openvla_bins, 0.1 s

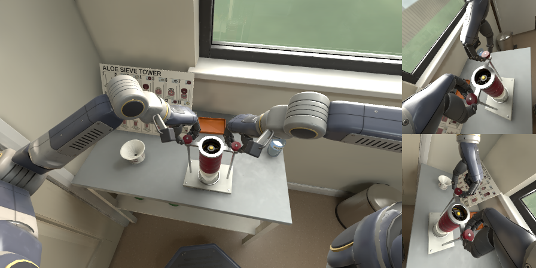R 103 37 531, 0 62 78, -66 -59 47, 20, tips 12 30 123, 21 63 125, 3 65 125, -10 41 63, -21 39 57. L -46 13 551, -1 62 79, -81 46 -36, 19, tips 17 -31 123, 23 -68 125, 5 -63 123, -10 -40 63, -21 -39 58. Base. Head -5 52. Camera 684, 0 -62 -78

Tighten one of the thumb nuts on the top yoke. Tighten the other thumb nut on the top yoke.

128 127 128 128 141 144 13 128 126 130 128 129 129 128 130 129 128 128 128 128 128 128 128 128 128 128 140 143 12 128 129 130 128 128 128 128 128 128 128 128 128 128 128 128 128 128 128 128 128
